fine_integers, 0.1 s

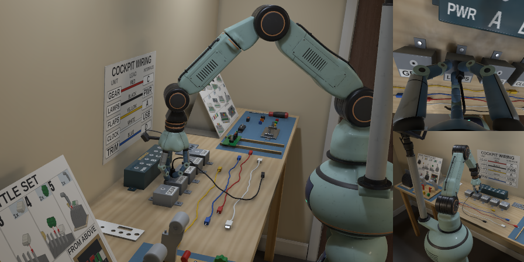R 521 165 56, 1 -6 -100, -34 -94 5, 15, tips 0 -23 146, 12 1 143, -11 -1 142. Base. Camera 95 1558 636, 24 -93 -29, -96 -27 7
52095,16518,5572,30406,-5370,319,1455,0,-2261,14642,1172,82,14279,-1141,-124,14154,0,0,0

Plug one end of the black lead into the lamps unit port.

52077,16411,5173,30340,-5357,237,2434,0,-3061,14642,2971,1582,14679,-3041,1476,14654,-9,2,0
